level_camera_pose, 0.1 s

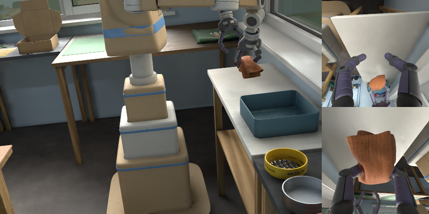R 313 498 1508, -6 93 36, -98 0 -18, 16, tips 0 -20 146, 0 13 146. L 297 480 1738, 11 94 -31, 99 -10 5, 45, tips 0 31 146, 0 -30 146. Base. Camera 922, -4 40 92, 99 10 0
R578624627494593536402500482016t500500500i500500500 L574620685511594469599490505045t500500500i500500500 B500500500

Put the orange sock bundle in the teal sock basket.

R579619614494594533401500484014t500502500i500500501 L574620684511594469599490505045
